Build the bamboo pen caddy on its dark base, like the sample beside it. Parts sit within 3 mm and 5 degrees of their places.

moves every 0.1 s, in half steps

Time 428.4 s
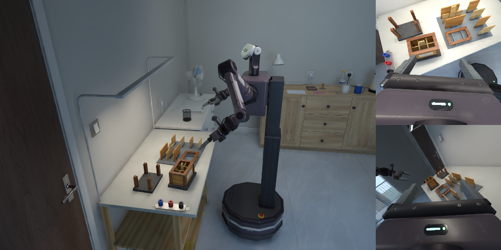C524 R527685763436507423432541560110e646682831 L517693614443573538562508578110e548585633

R502498501 L502498501
R502494501 L502494501
R504482501e500484500 L502482501e500484500
R504468501e500466500 L504466501e499466497
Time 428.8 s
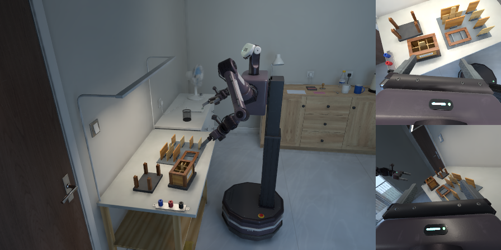C524 R527683764436507423432541560110e646681831 L516691614443573538562508578110e548583634

R504454501e497456501 L504454501e500456500
R502446501e497456503 L504446501e502454507
R502448501e497458503 L502448501e502454507
R502458501e498460499 L502456501e499460502
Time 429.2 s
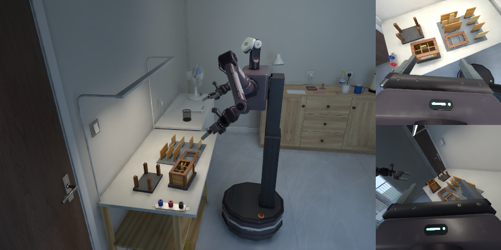C524 R527671764436507423432541560110e646671831 L517679614443573538562508578110e548573635

R504462501e500460500 L502460501e498462499
R504462501e500460500 L503462499e499462497
R503460499e498460499 L503460499e501460498
R503462499e498460499 L502462501e499460497
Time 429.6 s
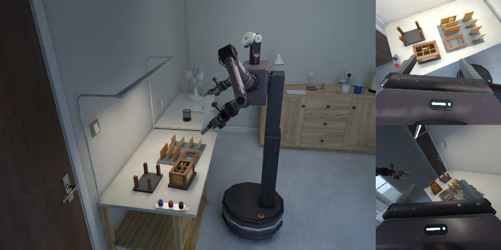C524 R527664763436507423432541560110e646662831 L517671614443573538562508578110e548564634

R504472501e501464498 L502472501e497468492
R504488501e501480498
hold
R502498501 L504498501
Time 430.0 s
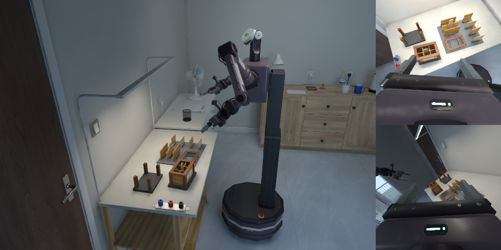C524 R527660763436507423432541560110e647657830 L516668614443573538562508578110e548560633

hold
hold
R495514492504496500460
R483530477511490500460
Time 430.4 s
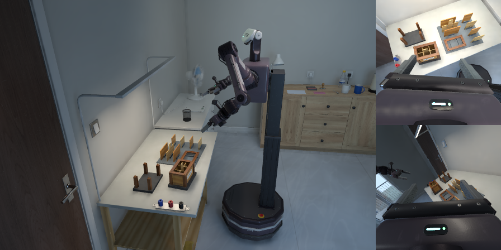C524 R526662763437508422431540560110e645657831 L517668614443573538562508578110e548560633

R469550463520482499460e422526513
R460568453526478499460e399540502
R454580442530474501460e383542494
R448592435534472500460e368536482
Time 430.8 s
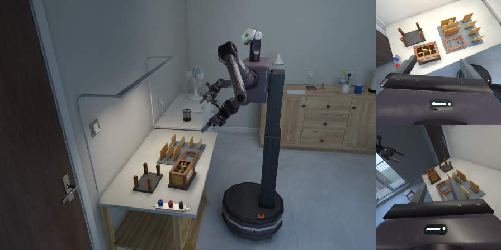C524 R515679751453525416420528553053e624665832 L516668614443573538562508578110e548560634

R445596432538472502472e364528470
R445596432538472502500e366520458
R444596434537474503500
R443596436538476506500
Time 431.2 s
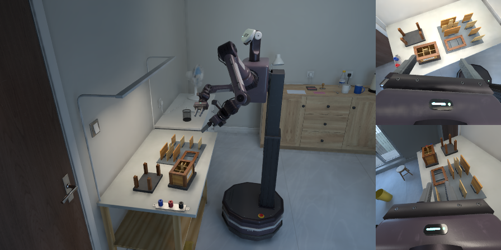C524 R502701735469548418410513541032e595670824 L517668614443573538562508578110e548560633

R447594442536478505500
R452592447532482506500
R462586460525486507500
R476578474518490505500
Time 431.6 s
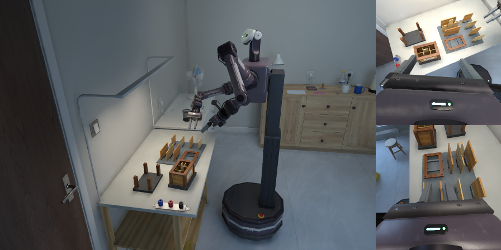C524 R492721725478564427405501530032e575668811 L516668614443573538562508578110e548560634

R487562489509496504500
R496542499
R503522503
R504506501
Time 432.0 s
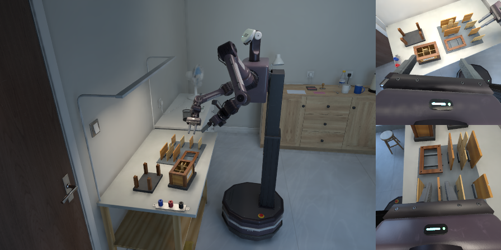C524 R490729724478566428404500529032e572668806 L517668614443573538562508578110e548560634

hold
hold
hold
hold
R504496501
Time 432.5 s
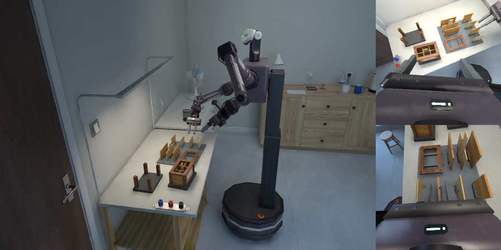C524 R490729724478566428404499529032e572668806 L517668614443573538562508578110e548560634

R506496502
hold
hold
R501514496
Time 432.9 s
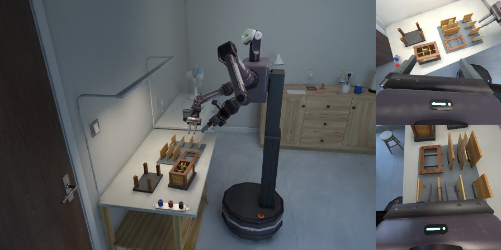C524 R491729724478566428404500529032e572668806 L517668614443573538562508578110e548560634

R500532489
R499544485501500498500
R499548485
R499542487
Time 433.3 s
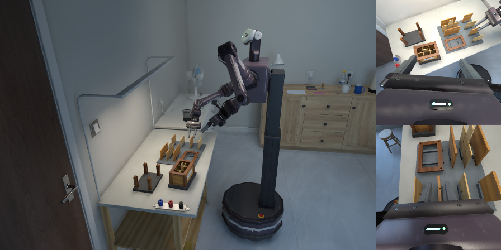C524 R490738721478566428404500529032e570669801 L517668614443573538562508578110e548560634

R499532491
R500516496
hold
hold
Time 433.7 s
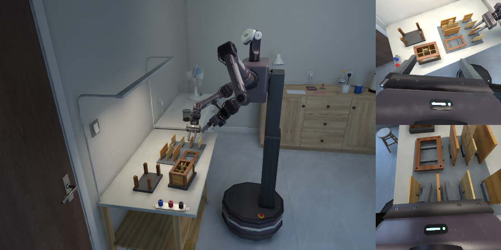C524 R489743719478566428404500529032e569669798 L517668614443573538562508578110e548560634

R504498501500500500468
hold
hold
hold
hold
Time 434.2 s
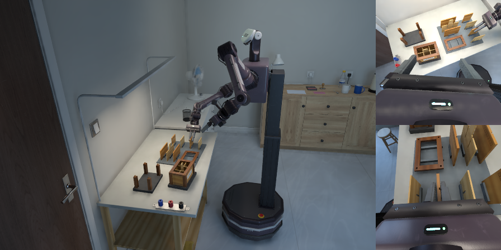C524 R489743719478566428404500529013e569669798 L517668614443573538562508578110e548560634

hold
hold
hold
R504480501e492488514
R504460501e491480529
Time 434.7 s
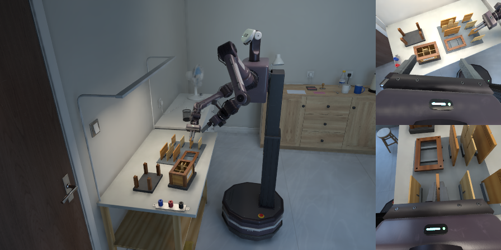C524 R489741719478566429404500530006e568668799 L516668614443573538562508578110e548560634

R503434503500500500500e494478532
R504414501
R502400501
R502398501
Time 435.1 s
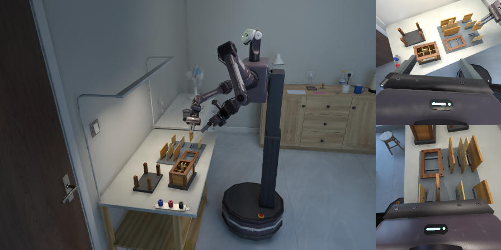C524 R490724719478567429405500530006e568664807 L517668614443573538562508578110e548560634

R502410501
R502426501
R502446501
R503466503
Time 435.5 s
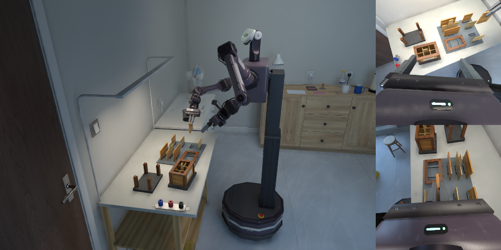C524 R490708719478567429404500530006e566660811 L517668614443573538562508578110e548560633

R504482501
hold
R502498501
hold
hold
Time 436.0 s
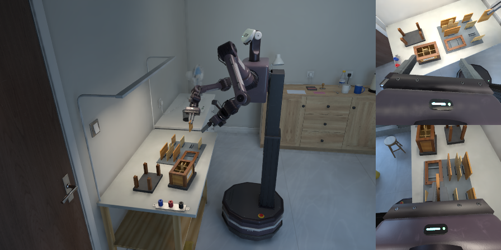C524 R489706719478566429404500530006e566659811 L517668614443573538562508578110e548560634

hold
R504500501
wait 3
B500502502
B501508507
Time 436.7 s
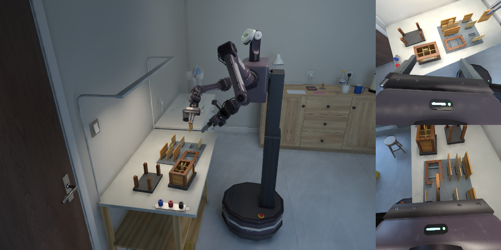C524 R490706719478566428404500529006e566659811 L517668614443573537562508578110e548560633

B503517514
B504526521
B505534528
B505541534
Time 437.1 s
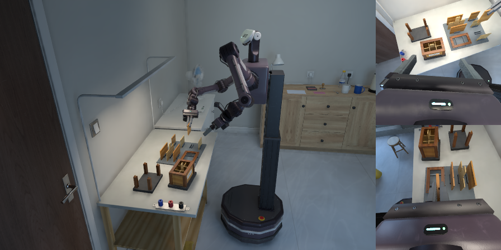C524 R486706702483566427403500524006e556659798 L519668599441573534557508582110e549560619

B506547539
B506551542
B506553544
B506554545
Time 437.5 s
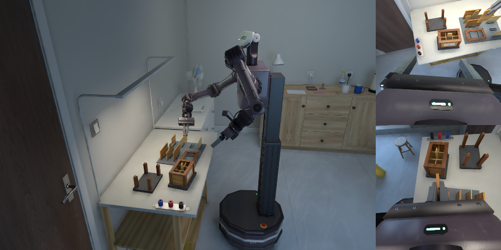C524 R481706664492567426401500511006e539659769 L527668566437573526546508588110e554560591

B506554546
B506553544
B506549541
B506544537
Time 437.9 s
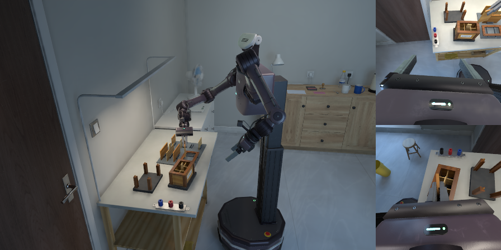C524 R481706623502567426400500498006e524659736 L540668532434573518534508594110e563560562

B505539533
B504532526
B503524520
B502515513
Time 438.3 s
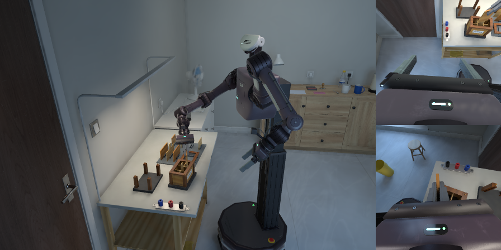C524 R484706601508567426401500490006e518659715 L550668514433573512526508596110e571560544

B502506506
B503505505
B508511512
B514522522
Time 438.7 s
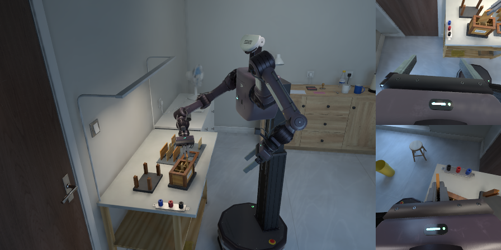C524 R484705594510566426401500487006e515659709 L553667510432573510523509597110e573560540

B520532531
B525541539
B528547546
B530551550
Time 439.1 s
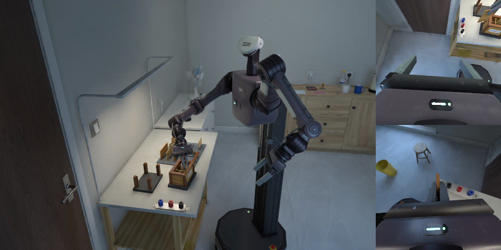C524 R483706560519566428403500475006e501659679 L561668485432573502512508599110e578560518

B531553552
B532553552
B531551551
B529548549
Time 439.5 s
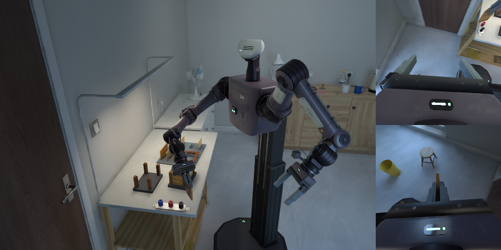C524 R490706517530567432408500460006e487659638 L579668455432573491496508600110e590560491

B526544544
B522538537
B518529529
B513520521
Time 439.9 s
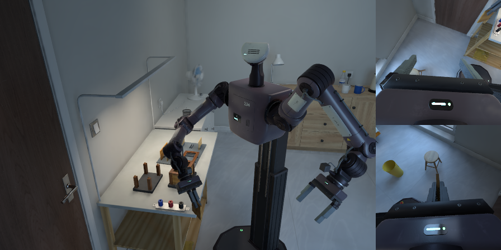C524 R499706486538567436414500450006e482659606 L594669435434573484484507598110e601560472

B507510511
hold
hold
hold
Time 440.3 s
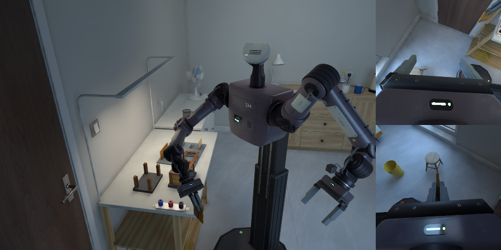C524 R500706483539566436415500448006e481659602 L596668434434573482482508598110e602560470

hold
hold
hold
hold
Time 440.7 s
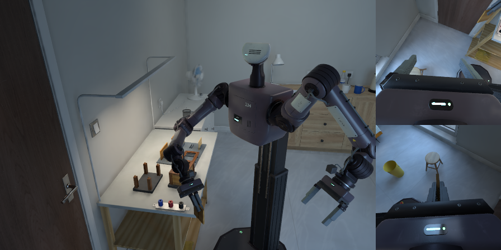C524 R500706482539567436415500448006e482659601 L597668433434573482482508598110e603560469

hold
hold
hold
R490500515500510500500
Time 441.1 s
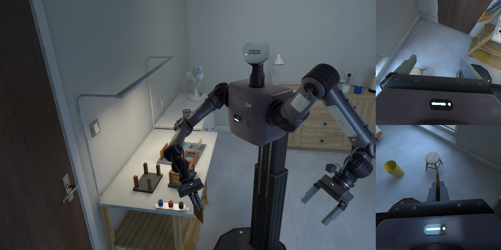C524 R500706483539566436415500448006e481659601 L597668433434573482482508598110e603560469

R476500534501522498500
R454500566501540496500
R433498592502556494500
R420498609501566492500
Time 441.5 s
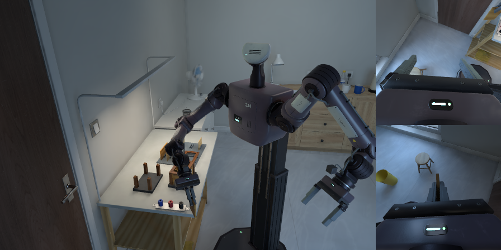C524 R490706495521567429403503475006e483662620 L597668433434573482482508598110e603560469

R416498614501570492500
R416500614501570492500
R416500614500570494500
R416500616498572493500
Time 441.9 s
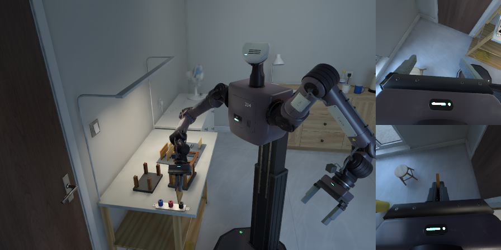C524 R472706521486567427404509528006e489659647 L597668433434573482482508598110e603560469

R416500620498572493500
R415500622498570493500
R416500624496572494500
R416500624495572496500
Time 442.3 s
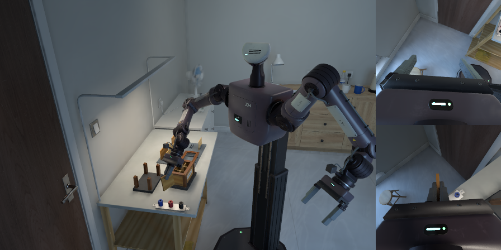C524 R453706547453567443433516573006e494648664 L597668433434573482482508598110e603560469

R418500625495572496500
R420500626493572495500
R420500626493572495500
R423502625494570498500
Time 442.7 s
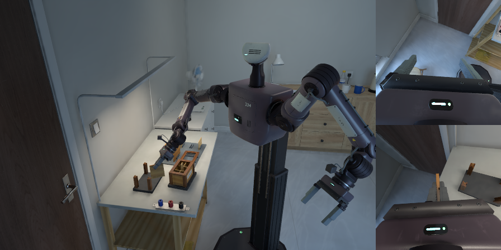C524 R436706574432567471481522596006e496637672 L597668433434573482482508598110e603560469

R428506622494566500500e509498505
R439518603494558500500e508514501
R454528581496546499500
R476532546498526499500
